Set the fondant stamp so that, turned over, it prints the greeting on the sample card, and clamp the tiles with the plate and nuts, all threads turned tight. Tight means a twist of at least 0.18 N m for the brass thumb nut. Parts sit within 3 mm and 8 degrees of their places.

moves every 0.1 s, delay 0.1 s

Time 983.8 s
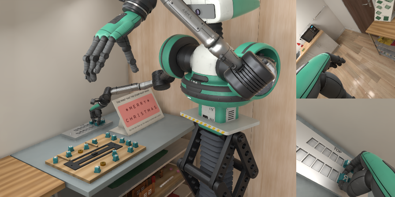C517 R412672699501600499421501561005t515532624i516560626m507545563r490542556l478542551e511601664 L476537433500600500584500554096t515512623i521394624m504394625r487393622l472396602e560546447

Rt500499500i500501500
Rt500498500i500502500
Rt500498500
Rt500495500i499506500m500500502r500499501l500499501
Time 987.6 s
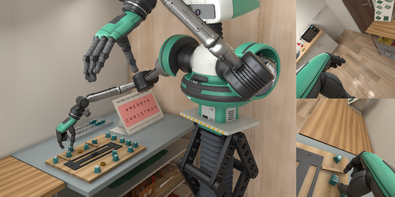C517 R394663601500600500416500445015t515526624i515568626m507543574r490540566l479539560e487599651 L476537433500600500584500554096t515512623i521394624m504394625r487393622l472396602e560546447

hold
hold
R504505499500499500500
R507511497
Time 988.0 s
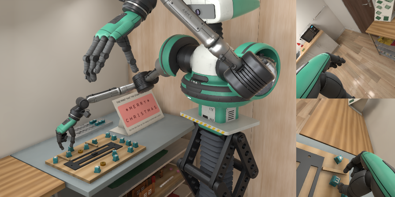C517 R394663601500600500416500445015t515526624i515568626m507543574r490540566l479539560e487600651 L476537433500600500584500554096t515512623i521394624m504394625r487393622l472396602e560546447

R506515497
R503513499
R501511500
R500509500
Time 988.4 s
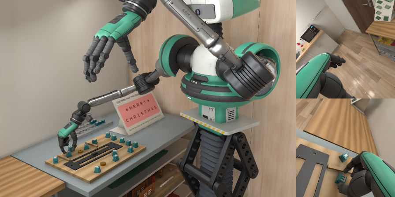C517 R396668600500600500417500444015t515526624i515568626m507543574r490540566l479539560e488601650 L476537433500600500584500554096t515512623i521394624m504394625r487393622l472396602e560546447

R500506500
hold
hold
Rt500502500i501495499
Rt500504500i501493499
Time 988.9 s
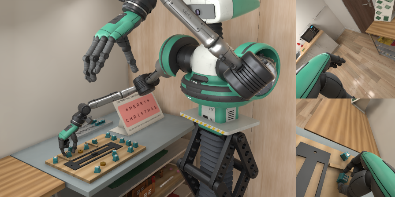C517 R396671600500600500417500444015t515526624i515568626m507543574r490540566l479539560e488603650 L476537433500600500584500554096t515512623i521394624m504394625r487393622l472396602e560546447

Rt500504500
Rt500504500i500496500
Rt500503500i500497500
Rt500504500i500496500
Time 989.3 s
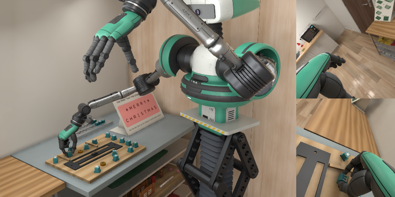C517 R396671600500600500417500444008t515530624i516562625m507543574r490540566l479539560e488603650 L476537433500600500584500554096t515512623i521394624m504394625r487393622l472396602e560546447

Rt500503499i500497499l500500499
Rt501509497i502491497m500500498r500501498l500500498
Rt502515495i503485494m500500497r500500497l501500497
Rt501516495m500500497r500500497
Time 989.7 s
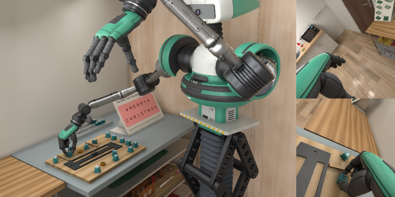C517 R396671600500600500417500444005t515531624i516560625m507543573r490540565l479539559e488603650 L476537433500600500584500554096t515512623i521394624m504394625r487393622l472396602e560546447

Rt501516495i502485494m500500497r500500497l501501497
Ri502485495m500500497r500500497
Rt502516495m500500497r500500497l500500498
Rm500500497r500500497l500500498
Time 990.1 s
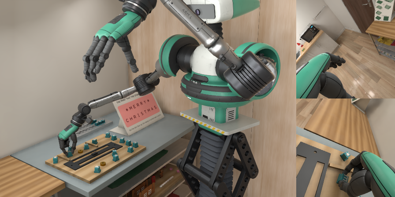C517 R396671600500600500417500444004t515532624i516559625m507543569r490540561l479540555e488603650 L476537433500600500584500554096t515512623i521394624m504394625r487393622l472396602e560546447

hold
Rm500500497r500501497l500501498
R500493500
R500480500
R499470508500504500500m500501498r499501499l500501499
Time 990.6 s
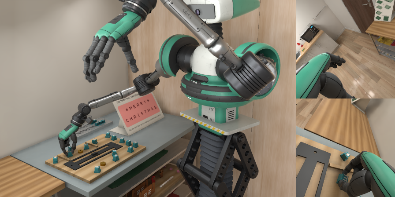C517 R396670600500600500417500444004t515532624i516559625m507544565r490541558l479540552e488602650 L476537433500600500584500554096t515512623i521394624m504394625r487393622l472396602e560546447

R499468521500510500500
R501475537500515500500
R501484550500518500500r500501499l500501499
R501492558500520500500
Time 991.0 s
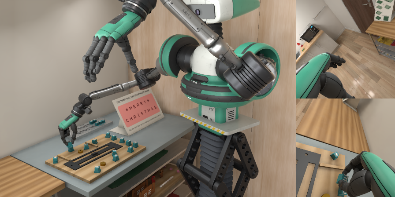C517 R396659607500600500411500454005t515532624i516559625m507544563r490542557l478541552e491596657 L476537433500600500584500554096t515512623i521394624m504394625r487393622l472396602e560546447

R500497561500520499500
R500499561500520499500
R500500561501520499500
R501500562501521500500
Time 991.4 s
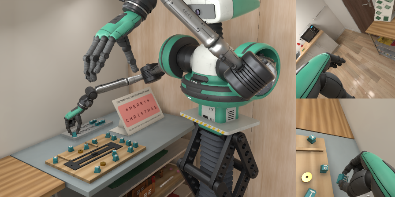C517 R397656630500600499402500480005t515532624i516559625m507544563r490542556l478542551e498591665 L476537434500600500584500554096t515512623i521394624m504394625r487393622l472396602e560546447

R501500562501521500500
R501501562500521500500
R501501562500521499500
R501501562501521499500
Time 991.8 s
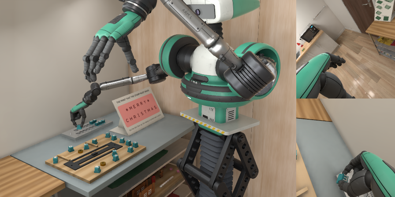C517 R398656655499600499400499508005t515532624i516559625m507544563r490542556l478542551e505593667 L476537433500600500584500554096t515512623i521394624m504394625r487393622l472396602e560546447

R500500561501520500500
R500501560501520500500
R501502559501520500500t503516495r500501500e493497499
R501506553501518500500e491496498
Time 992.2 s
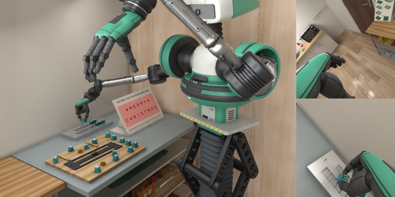C517 R399656679500600499407500536005t515532624i516559625m507544563r490542556l478542551e505593667 L476537433500600500584500554096t515512623i521394624m504394625r487393622l472396602e560546447

R501511543501515500500e488497496
R500516531501512500500e487501493
R500518519501509500500
R500519509500506500500
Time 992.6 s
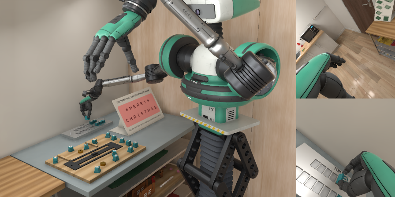C517 R399660697500600500417500555005t516532624i516559625m507544563r490543556l478542551e501592665 L476537434499600500584501554096t515512623i521394624m504394625r487393622l472396602e560546447

R500517502500503500500
R500512500
hold
hold
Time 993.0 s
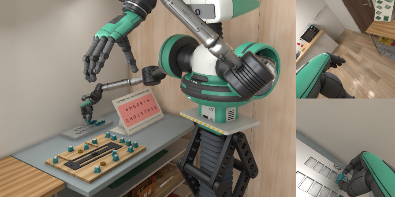C517 R400666699500600500420500560005t516532624i516559625m507544563r490543556l478542551e498594662 L476537433500600500584500554096t515512623i521394624m504394625r487393622l472396602e560546447

hold
hold
R500503502500502500500
R499505504500503500500
R499506504500503500500
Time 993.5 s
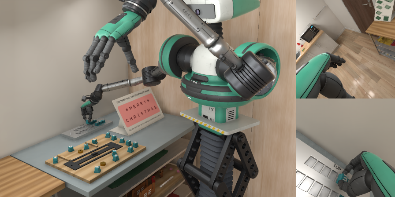C517 R399667700500600500420500560005t516532624i516559625m507544563r490543556l478542551e498595662 L476537433500600500584500554096t515512623i521394624m504394625r487393622l472396602e560546447

R499505503
R500504502
R500503502
R500503501
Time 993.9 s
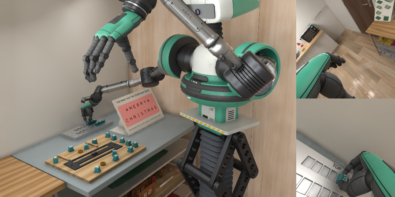C517 R399669701500600500422500562005t516532624i516559625m507544563r490543556l478542551e496595661 L476537434500600500584500554096t515512623i521394624m504394625r487393622l472396602e560546447

R500504500
hold
hold
hold
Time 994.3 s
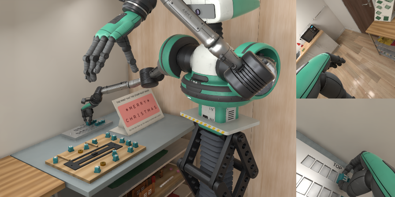C517 R399671701500600500422500562005t516532624i516560625m507544563r490543556l478542551e495596660 L476537434500600500584500554096t515512623i521394624m504394625r487393622l472396602e560546447

R500501500
R500502500t502512497i501488496
Rt500504499i500496499
Rt500499500i500501500
